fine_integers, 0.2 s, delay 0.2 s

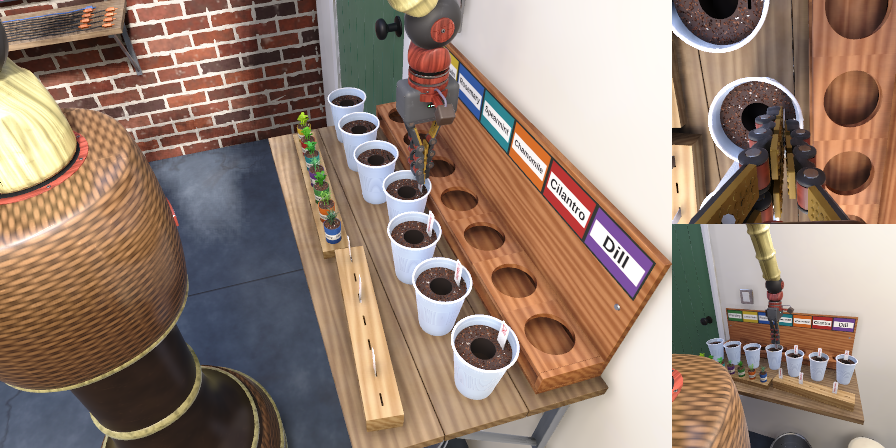R 635 -180 146, 0 0 -100, 96 -27 0, 0. Base. Camera 169 -741 722, 32 64 -70, 86 -50 -6
63455,-18023,14617,25055,18928,28,6,0,0,0

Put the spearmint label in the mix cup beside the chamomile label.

63346,-17975,14536,25065,18934,22,1506,-6,-8,0
